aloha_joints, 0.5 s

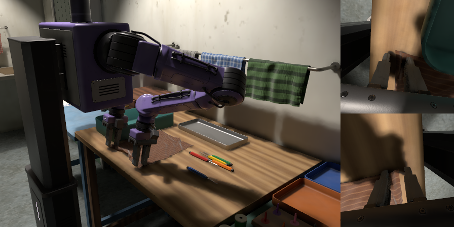R joints 71 38 59 134 -96 -83 37, 179 -99 22, -22 0 -98, -98 1 22, 28. L joints 39 50 88 136 -97 -104 29, 180 119 22, -22 0 -97, 97 -2 -22, 28. Torso joints 823. Base. Camera -330 -939 536, 58 75 -32, 79 -62 -1
[0.676, 0.879, 1.532, 2.367, -1.701, -1.809, 0.503, 0.30, 1.234, 0.664, 1.030, 2.337, -1.673, -1.441, 0.642, 0.30, 0.823, 0.000, 0.000, 0.000]

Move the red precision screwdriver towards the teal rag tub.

[0.733, 0.883, 1.564, 2.396, -1.558, -1.864, 0.531, 0.30, 1.304, 0.682, 1.056, 2.370, -1.549, -1.449, 0.612, 0.30, 0.823, 0.000, 0.000, 0.000]
